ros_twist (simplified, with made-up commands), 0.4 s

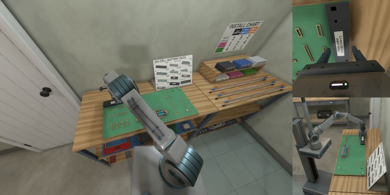R 564 400 57, -1 0 -100, 97 26 -1, 71. Base. Camera 2 149 720, 66 -1 -75, -2 -100 0

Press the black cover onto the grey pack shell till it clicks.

twist: {linear: {x: -0.001, y: -0.002, z: -0.027}, angular: {x: 0.00, y: -0.02, z: -0.03}}
gripper: {position: 0.071}
cmd_vel: {linear: {x: 0.000, y: 0.000}, angular: {z: 0.000}}
